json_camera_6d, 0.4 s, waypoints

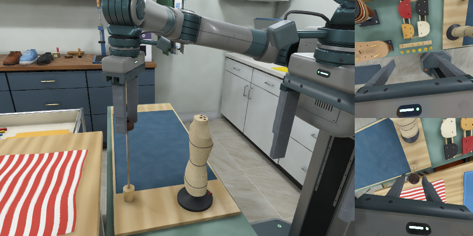R -124 11 596, -6 91 41, -22 39 -90, 55. L 191 84 352, -3 92 40, -27 -39 88, 128. Base. Camera 509, 3 -92 -40
{"right": {"position": [-0.124, 0.011, 0.596], "rotation": [0.974, 0.144, -0.176, -0.219, 0.388, -0.895], "gripper": 0.055}, "left": {"position": [0.191, 0.084, 0.352], "rotation": [-0.964, 0.080, -0.255, -0.266, -0.394, 0.880], "gripper": 0.128}, "base": [0.000, 0.000, 0.000]}

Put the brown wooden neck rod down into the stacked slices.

{"right": {"position": [-0.124, 0.003, 0.593], "rotation": [0.972, 0.146, -0.182, -0.225, 0.386, -0.895], "gripper": 0.026}, "left": {"position": [0.191, 0.084, 0.352], "rotation": [-0.964, 0.079, -0.256, -0.266, -0.393, 0.880], "gripper": 0.128}, "base": [0.000, -0.001, 0.000]}
